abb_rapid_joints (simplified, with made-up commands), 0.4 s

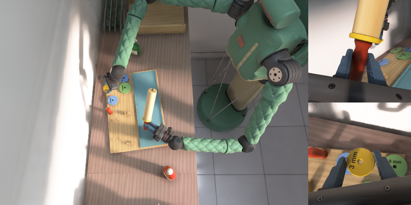R joints 100 30 -117 83 -110 55 60, 1013 -180 147, 52 -8 -85, 3 -99 11, 54. L joints 21 28 -16 102 -69 33 -105, 853 166 199, 57 -80 21, -56 -56 -61, 27. Torso joints 923. Base. Camera 875 544 1607, -8 -33 -94, -93 37 -5
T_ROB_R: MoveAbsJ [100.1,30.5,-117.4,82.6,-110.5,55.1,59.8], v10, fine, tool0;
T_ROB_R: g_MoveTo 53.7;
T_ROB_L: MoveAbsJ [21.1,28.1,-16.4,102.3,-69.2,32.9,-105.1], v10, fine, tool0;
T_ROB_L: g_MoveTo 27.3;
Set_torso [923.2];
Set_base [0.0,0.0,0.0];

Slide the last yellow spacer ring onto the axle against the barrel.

T_ROB_R: MoveAbsJ [102.5,33.7,-114.8,87.4,-105.1,51.2,40.6], v150, fine, tool0;
T_ROB_R: g_MoveTo 43.7;
T_ROB_L: MoveAbsJ [21.1,28.0,-16.3,102.3,-69.1,32.8,-105.0], v10, fine, tool0;
T_ROB_L: g_MoveTo 0.0;
Set_base [-0.1,0.0,0.0];
